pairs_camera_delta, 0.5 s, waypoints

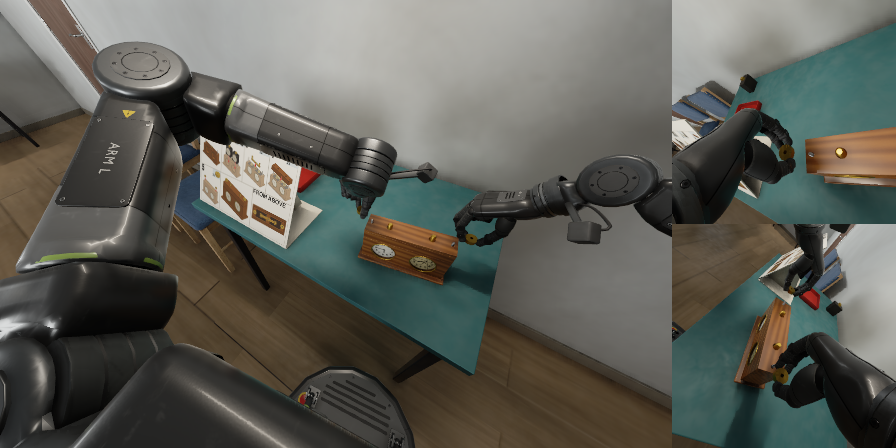R 298 31 489, 2 65 76, -81 -43 39, 18, tips 14 30 124, 24 63 125, 6 64 125, -10 43 56, -22 42 51. L 67 -37 555, 2 65 76, 3 76 -65, 18, tips 14 -30 124, 23 -62 125, 6 -64 126, -11 -43 56, -22 -42 51. Base. Camera 1345, -3 -65 -76

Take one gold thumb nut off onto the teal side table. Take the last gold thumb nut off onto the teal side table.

R: position x=+14 y=+9 z=+1 rotation rx=+0.8 ry=+12.4 rz=+14.2 grip=-15 thumb thumb_x=+1 thumb_y=+14 thumb_z=-4 index index_x=-1 index_y=-9 index_z=-3 middle middle_x=+1 middle_y=-6 middle_z=-3 ring ring_x=+0 ring_y=-1 ring_z=+0 little little_x=+1 little_y=+0 little_z=+0 | L: position x=-15 y=+0 z=+9 rotation rx=+0.5 ry=+13.6 rz=+16.0 grip=-15 thumb thumb_x=+0 thumb_y=-14 thumb_z=-3 index index_x=-1 index_y=+5 index_z=-1 middle middle_x=+0 middle_y=+8 middle_z=-3 ring ring_x=+0 ring_y=+0 ring_z=+0 little little_x=+0 little_y=+0 little_z=+0 | base forward=+0 left=+0 turn_left=+0.0
